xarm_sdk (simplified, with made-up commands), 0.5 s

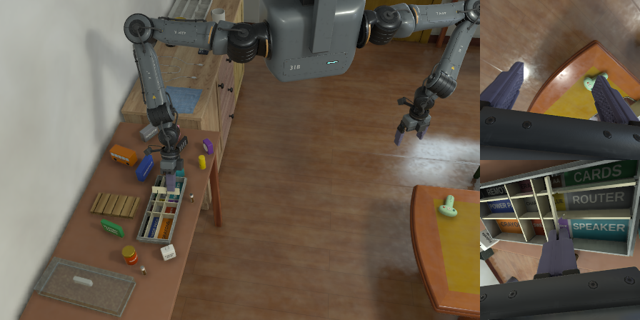R 236 -559 737, 40 -13 -91, -86 28 -42, 1. L 187 399 746, 0 0 -100, -14 99 0, 94. Base. Camera 1256 -470 1974, -66 11 -74, 19 98 -2
right.set_servo_cartesian([236.1, -559.1, 736.8, -154.9, 0.1, -107.7])
right.set_gripper_position(12)
left.set_servo_cartesian([187.1, 398.6, 745.6, -179.9, 0.0, -171.8])
left.set_gripper_position(850)
base.move(0.0, 0.0, 0.0)

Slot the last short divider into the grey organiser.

right.set_servo_cartesian([235.3, -558.9, 725.2, -154.9, 0.1, -107.7])
right.set_gripper_position(3)
